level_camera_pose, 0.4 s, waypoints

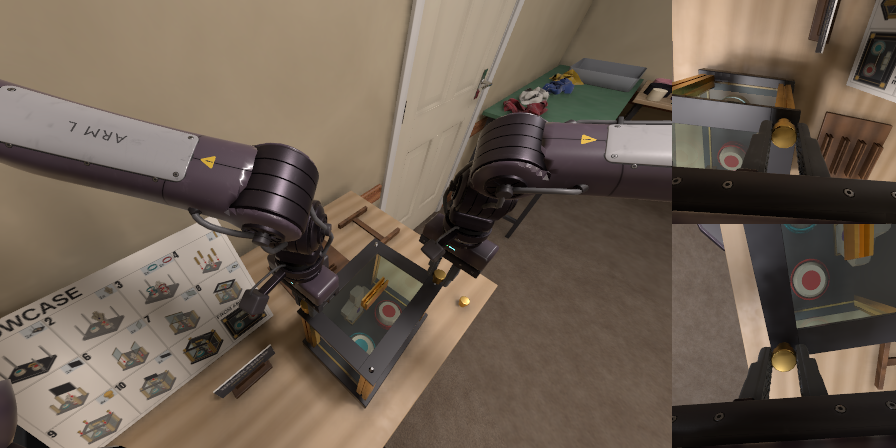R 208 431 276, 0 100 -1, -68 0 73, 23. L -52 431 215, 0 100 -1, -76 0 64, 23. Base. Head 3 46. Camera 642, 0 72 70, 100 0 0
R552608319500600499432500573023 L487608304500600499424500564023 B500500500 E500500

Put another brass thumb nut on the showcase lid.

R552609319500600500432500573015 L487609304500600499424500564014 E501500
